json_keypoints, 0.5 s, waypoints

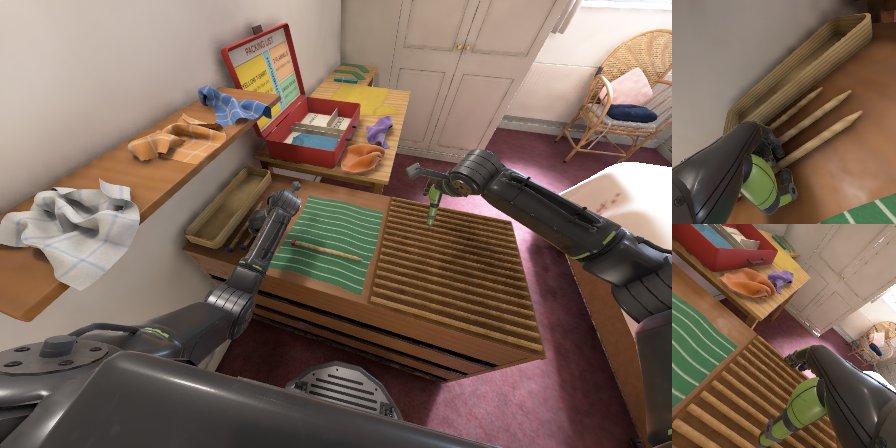R 580 -147 868, 0 0 -100, 100 0 0, 96, tips 15 -12 123, 21 106 124, 4 106 125, -13 107 122, -28 104 102. L 524 353 692, 1 5 -100, -10 -99 -6, 9, tips 17 -30 106, 18 -64 108, 6 -43 74, -10 -40 66, -21 -39 59. Base. Head 12 50. Camera 98 16 1316, 63 13 -77, 21 -98 0
{"right": {"points": [580.2, -147.0, 988.0, 521.9, -147.1, 868.1, 637.9, -147.1, 867.9], "thumb": [14.9, -12.1, 123.1], "index": [21.1, 105.6, 124.2], "middle": [4.0, 106.3, 125.3], "ring": [-12.5, 106.7, 121.6], "little": [-28.1, 104.4, 102.2]}, "left": {"points": [523.3, 346.0, 811.6, 523.0, 338.1, 691.0, 525.7, 366.9, 692.6], "thumb": [17.4, -29.8, 106.4], "index": [17.5, -64.3, 107.8], "middle": [6.4, -43.3, 73.7], "ring": [-9.5, -40.3, 65.9], "little": [-21.4, -39.2, 59.4]}, "base": [0.0, 0.0, 0.000], "head": [0.208, 0.872]}

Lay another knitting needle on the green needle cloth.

{"right": {"points": [580.3, -147.0, 987.8, 522.1, -147.1, 867.9, 638.1, -147.2, 867.8]}, "left": {"points": [522.8, 338.7, 804.8, 523.1, 335.3, 684.4, 525.0, 355.2, 685.5], "thumb": [18.1, -35.6, 104.0], "index": [19.0, -58.6, 105.5], "middle": [6.5, -43.3, 72.3], "ring": [-9.7, -40.2, 64.5], "little": [-21.0, -39.2, 57.7]}, "base": [-0.2, 0.0, 0.000], "head": [0.206, 0.872]}
